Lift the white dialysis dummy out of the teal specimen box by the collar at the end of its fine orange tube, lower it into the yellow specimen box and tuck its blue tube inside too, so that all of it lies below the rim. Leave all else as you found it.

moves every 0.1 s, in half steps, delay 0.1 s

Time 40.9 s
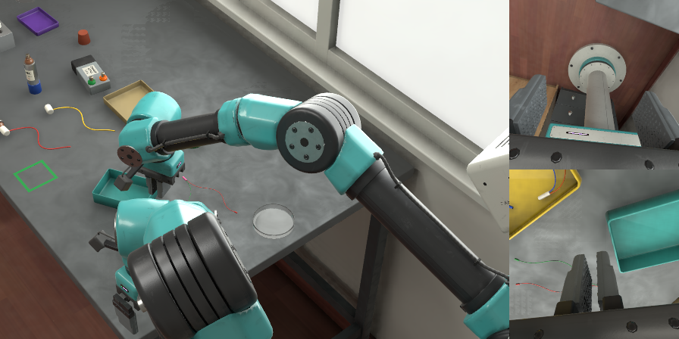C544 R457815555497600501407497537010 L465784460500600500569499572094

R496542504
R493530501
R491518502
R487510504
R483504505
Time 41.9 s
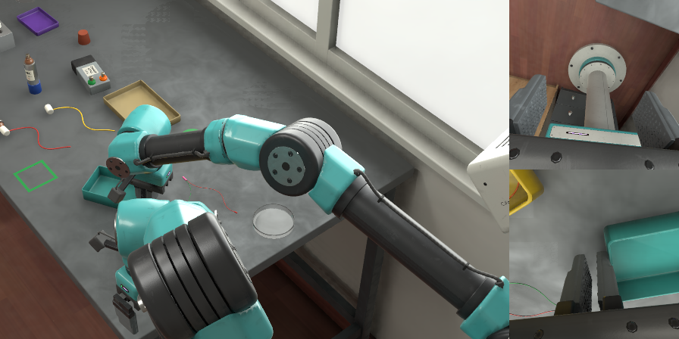C544 R448824558495600502406494533010 L465784460500600500569499572094

R481500506501500501500
R489502502
R496500501
hold
hold
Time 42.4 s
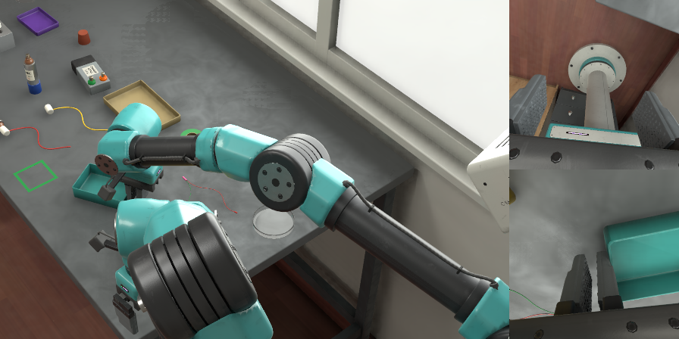C544 R444824560494600502406493533010 L465784460500600500569499572094

R511490498
R523474492500500500540
R527450491500500500540
R527436488499500499540
R531424477499502496540
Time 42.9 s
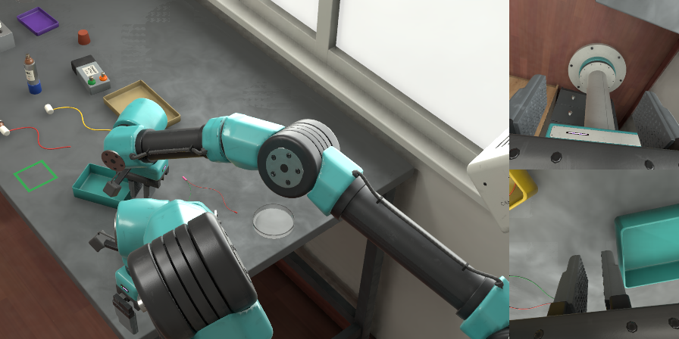C544 R448818558494600503406493533023 L465784460500600500569499572094

R533422462497502494540
R528428447497502494540
R521440443497504494540
R515452443499504496535
R511466449497502497500
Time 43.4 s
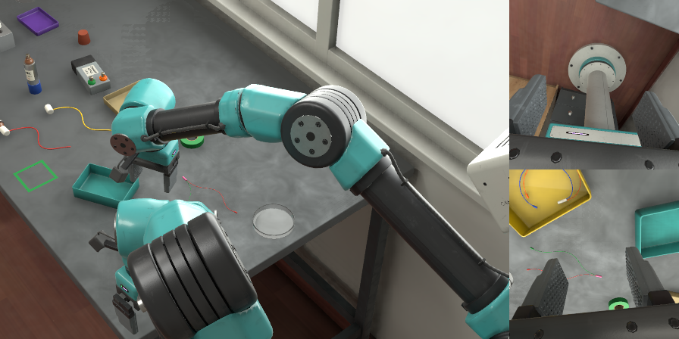C544 R456798546498600501407498536073 L465784460501600500569499572094

R507478461
R504484469499500499500
R502490482
hold
hold
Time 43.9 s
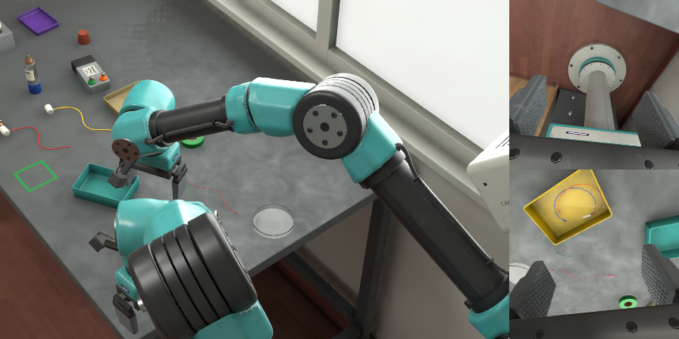C544 R457793537500600500407500536094 L465784460500600500569499572094

hold
hold
hold
hold
hold
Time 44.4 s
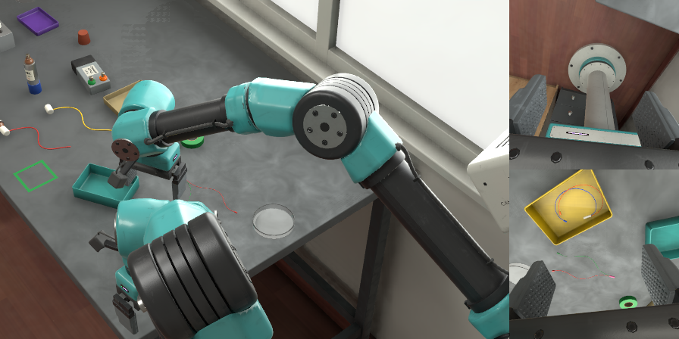C544 R457793538500600500407500536094 L465784460500600500569499572094

hold
hold
hold
hold
hold
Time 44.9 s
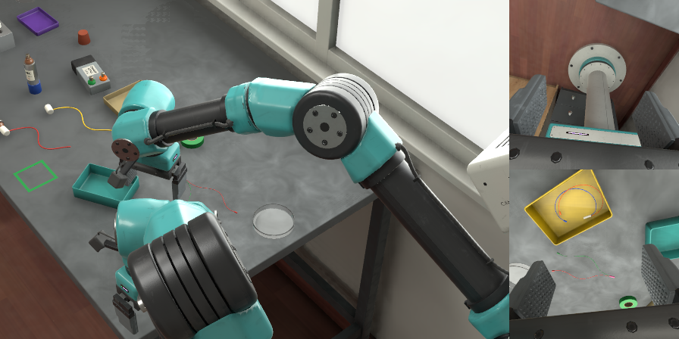C544 R457793538500600500407500536094 L465784460500600500569499572094

done
